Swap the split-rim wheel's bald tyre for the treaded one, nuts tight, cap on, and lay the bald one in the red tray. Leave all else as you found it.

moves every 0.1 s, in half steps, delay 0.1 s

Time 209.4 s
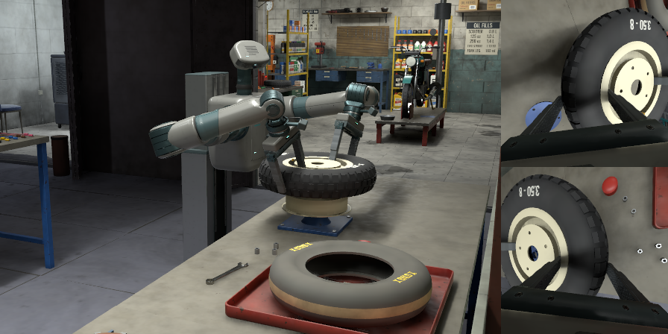C511 R533601709526591532442541429108e436567705 L576601762475592469443460428106e614551866

hold
hold
hold
L496486502
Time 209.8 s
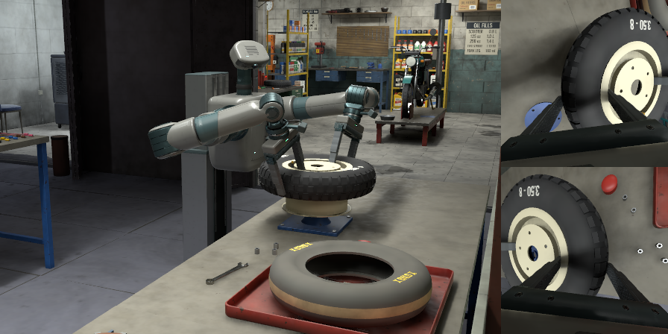C511 R532603709526591532442541429108e436567705 L576603762475592469443460428106e614552865

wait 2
R501488506 L496488502
R504492507499498498500 L496492502497498499500
R505496506499496498500 L496496505
R507498505 L496498505498496501500
R505500506 L496500505
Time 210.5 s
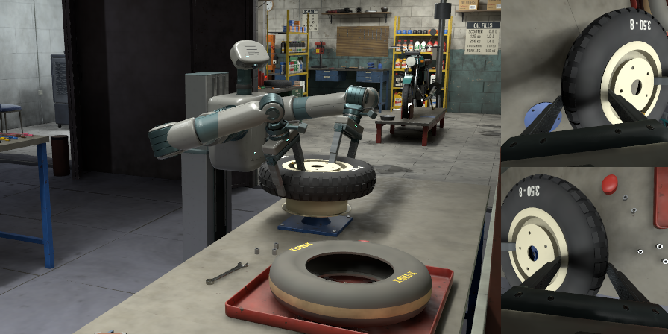C511 R532603709526591532443541429108e436567705 L576603762475592469443460428106e614552866

R504500507 L496500502
R502502508 L496502502
R501502506 L496502502
R501502506 L496502502
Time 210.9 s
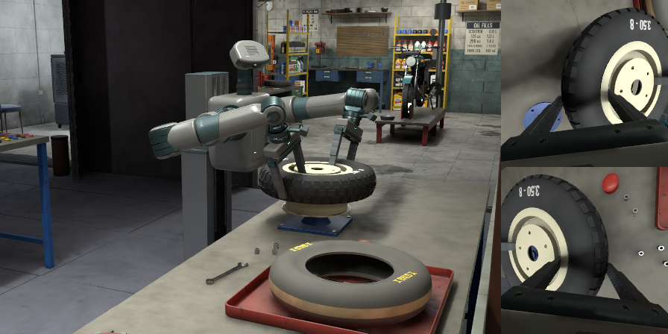C511 R533606708525591533443541428108e436567705 L576606763475592469444460427106e615553866

R501502506 L496502502
R502502508 L496502502
R502502508 L496502502
R502502508 L498502501
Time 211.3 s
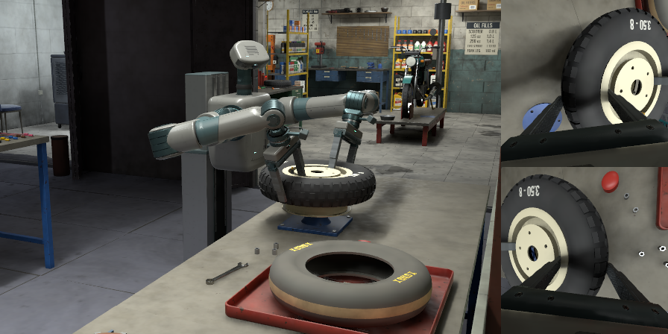C511 R533608708525591533444541428108e435568705 L576608763475592469444460427106e615554866

R501502506 L498502501
R501502506 L498502501
R503502505 L496502502
R501502506 L496502502
